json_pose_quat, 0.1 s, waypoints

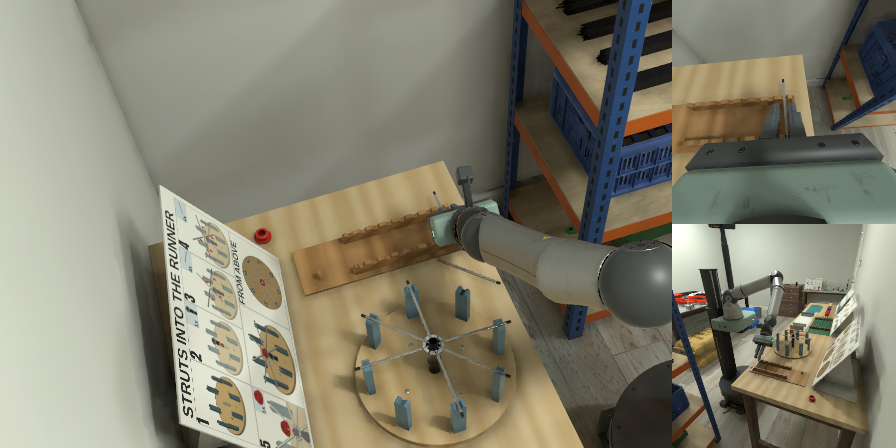R 454 -340 67, -1 -77 -64, -100 1 0, 11. Base. Camera 782 581 1313, -8 -61 -79, -96 27 -11
{"arm": {"position": [0.454, -0.340, 0.067], "rotation": [0.301, 0.639, -0.642, 0.297], "gripper": 0.011}, "base": [0.000, 0.000, 0.000]}

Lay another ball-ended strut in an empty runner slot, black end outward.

{"arm": {"position": [0.453, -0.354, 0.048], "rotation": [0.299, 0.637, -0.643, 0.301]}}
